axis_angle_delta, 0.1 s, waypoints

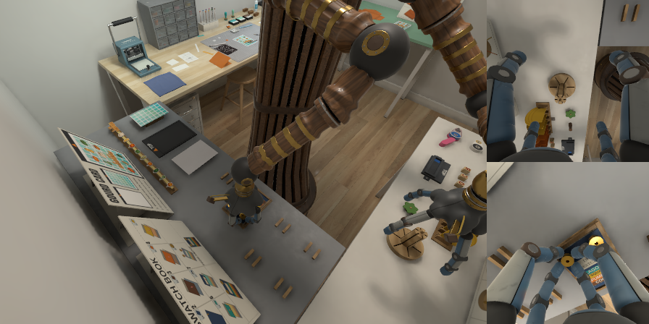R 530 -248 38, 0 1 -100, -80 60 0, 27, tips 0 -24 178, 23 -1 178, 0 22 178, -23 -1 178. L 661 284 213, 0 0 -100, 0 -100 0, 195, tips 0 110 179, 110 0 179, 0 -110 179, -110 0 179. Base. Camera 927 -275 859, -62 3 -78, 1 100 3

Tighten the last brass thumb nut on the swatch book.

right position: 0.0 0.0 -0.1; rotation: -0.11 -0.35 0.93 0.5; gripper: 3.1; thumb: 0.0 -0.1 0.1; index: 0.3 0.0 0.1; middle: 0.0 0.3 0.0; ring: -0.2 0.0 0.0
left position: 0.0 -0.1 0.0; rotation: 0.72 -0.69 0.00 0.1
base: 0.0 0.0 0.0
